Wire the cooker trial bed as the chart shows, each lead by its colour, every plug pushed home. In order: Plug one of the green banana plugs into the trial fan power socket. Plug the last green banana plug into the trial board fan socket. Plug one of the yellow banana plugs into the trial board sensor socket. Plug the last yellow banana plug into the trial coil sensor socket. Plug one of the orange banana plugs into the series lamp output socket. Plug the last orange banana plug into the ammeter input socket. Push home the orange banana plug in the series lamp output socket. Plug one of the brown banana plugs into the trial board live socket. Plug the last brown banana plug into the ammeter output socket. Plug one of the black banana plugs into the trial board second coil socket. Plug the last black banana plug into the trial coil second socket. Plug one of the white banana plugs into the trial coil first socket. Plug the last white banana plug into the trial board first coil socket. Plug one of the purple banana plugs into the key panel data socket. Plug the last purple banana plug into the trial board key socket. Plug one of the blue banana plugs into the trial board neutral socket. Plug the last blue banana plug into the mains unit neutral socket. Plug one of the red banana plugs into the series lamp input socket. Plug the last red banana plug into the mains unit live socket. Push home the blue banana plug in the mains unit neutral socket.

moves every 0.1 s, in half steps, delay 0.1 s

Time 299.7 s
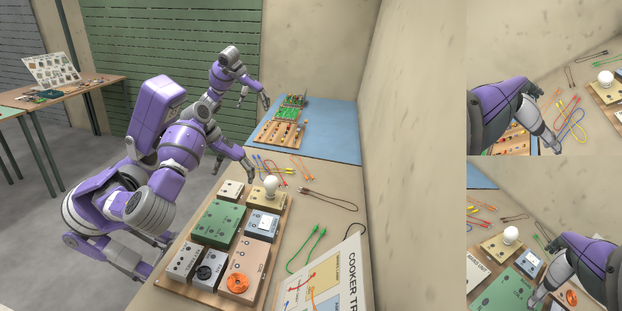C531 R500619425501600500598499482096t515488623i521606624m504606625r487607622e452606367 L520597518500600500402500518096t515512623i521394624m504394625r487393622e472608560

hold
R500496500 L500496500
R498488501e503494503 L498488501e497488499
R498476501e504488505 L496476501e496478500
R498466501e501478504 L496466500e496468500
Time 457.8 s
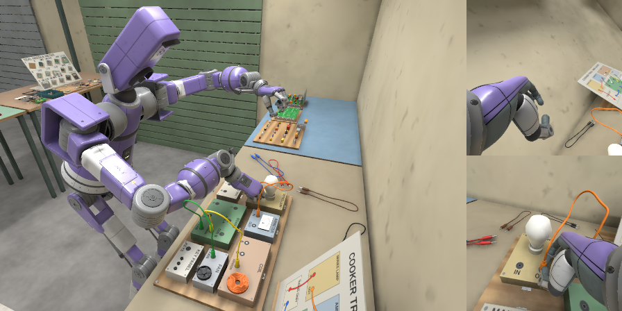C531 R522663451519593532586500449000t517536606i518557609m506545563r490543556e445620387 L543590478537575446458566563013t518473606i517433608m507457574r490460566e471584577

R503474503
hold
hold
R503488505
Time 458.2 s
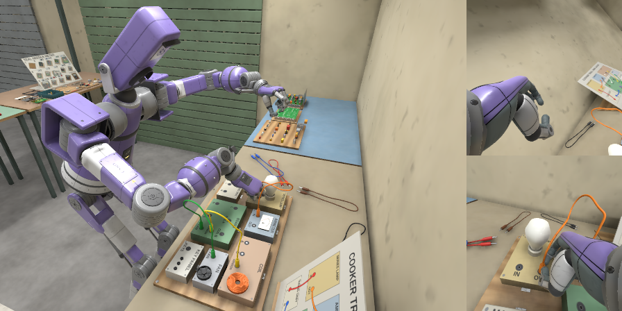C531 R522661450518593532586501449000t516536607i518556610m506545563r490543556e445619387 L543589478537575446458566563013t518473606i517433608m507457574r490460566e471584577

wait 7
R502494508
R500502508
R500508508
R501514510
R499520511
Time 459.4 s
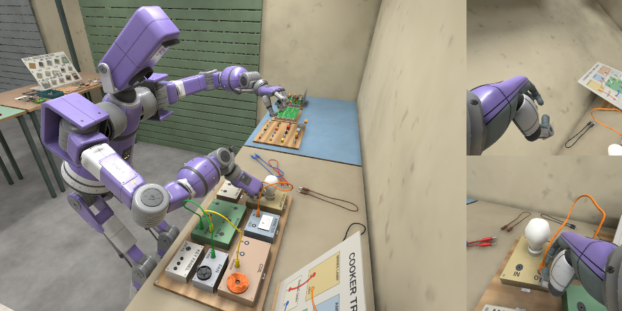C531 R522661450519593532586500449000t516535606i518556610m506545563r490543556e445620387 L543589478537575446458566563013t518473606i517433608m507457574r490460566e471584576

R497526513
R497532513e500508508
R495530514e502506508
R497526513
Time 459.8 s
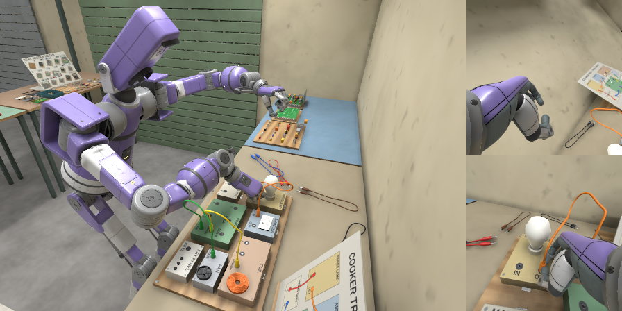C531 R522663450520592532586499449000t517535605i518556609m506545563r490543556e444620387 L543589478537575446458566563013t518473606i517433608m507457574r490460566e471584576

hold
hold
R497520513
R499506511
R500490508
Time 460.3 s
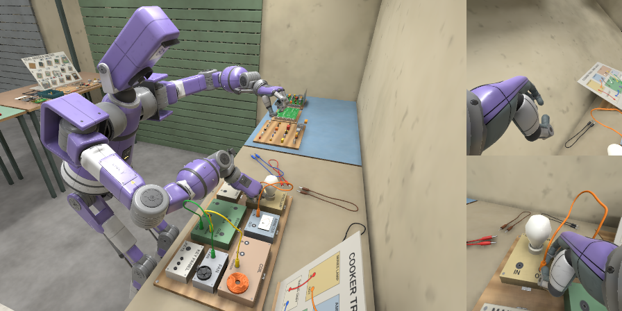C531 R522663450520592532586499449000t517535605i518557608m506545563r490543556e445620387 L543589478537575446458566563013t518473606i517433608m507457574r490460566e471584576

R502480506
R503474505
hold
hold
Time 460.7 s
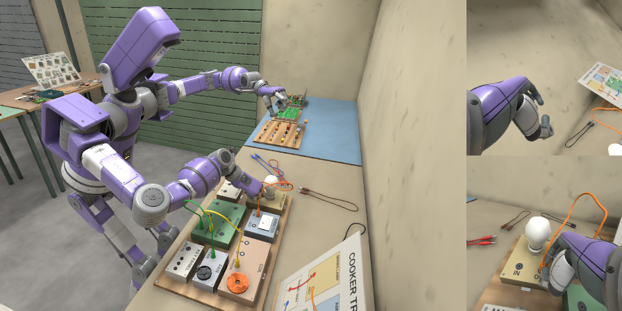C531 R522661450518593532586500449000t516536606i518556610m506545563r490543556e445619387 L543589478537575446458566563013t518473606i517433608m507457574r490460566e471584577

hold
R502496506t504515491i504484488 L486498504503502505500
R502502506t501505498i501494497 L475494507507504513500
Rt500499500i500501500 L465492507509506518500
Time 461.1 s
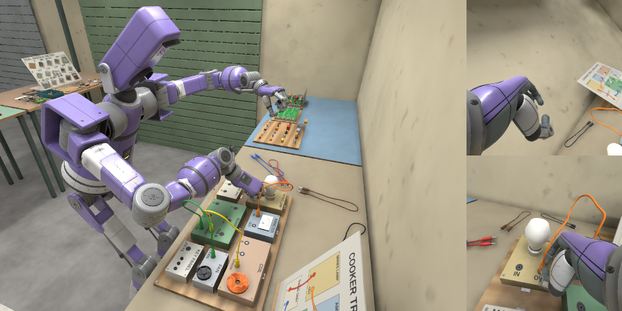C531 R522661450518593532586500449000t516536606i518556610m506545563r490543556e445619387 L542589478536576446457564563013t518473606i517433608m507457574r490460566e470583577

R503502505t500498500 L459494509512508524500
Rt500498500i500502500 L455490510515508527500
R500496500t501497500i500503500 L449488509518508528500
R491482488t501494501i499507499m500500502r500499502 L446488508518508528500
